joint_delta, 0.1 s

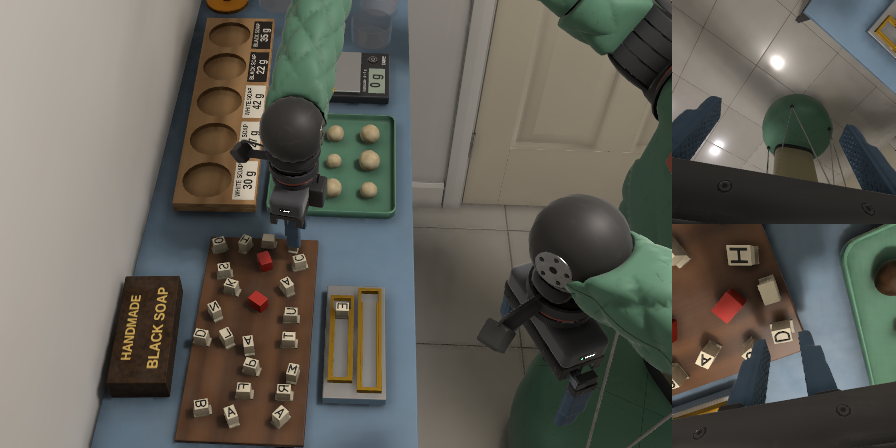R joints 125 42 -126 112 -70 71 91, 719 -194 51, 0 0 -100, -54 -84 0, 28. L joints 125 56 -99 121 -63 98 -115, 595 241 250, 0 0 -100, 0 -100 0, 110. Torso joints 492. Camera 974 611 1038, -24 -61 -76, -93 36 1

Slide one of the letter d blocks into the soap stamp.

R499500500500500499499500
